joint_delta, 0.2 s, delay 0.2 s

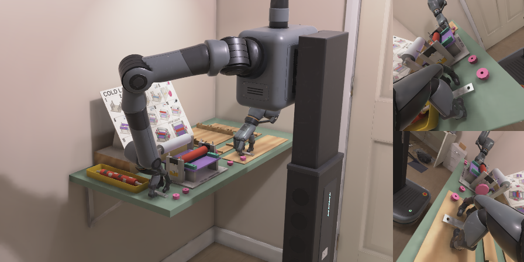R joints 45 80 -112 93 -3 27 36, 353 -323 0, 0 0 -100, 16 99 0, 17, tips 18 23 108, 26 69 109, 6 44 74, -13 40 66. L joints 67 63 -131 101 34 13 16, 396 211 -5, 0 0 -100, -13 99 0, 17, tips 17 -23 108, 26 -69 109, 6 -44 75, -13 -40 66. Torso joints 759. Base. Camera -740 1518 799, 56 -77 -31, -80 -59 0

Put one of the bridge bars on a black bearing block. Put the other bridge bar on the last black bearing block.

R500501500501500500500492t500505500i500493500m500500500r500500500 L500501500501500499500492t500495500i500507500m500500500r500499499 B500500500
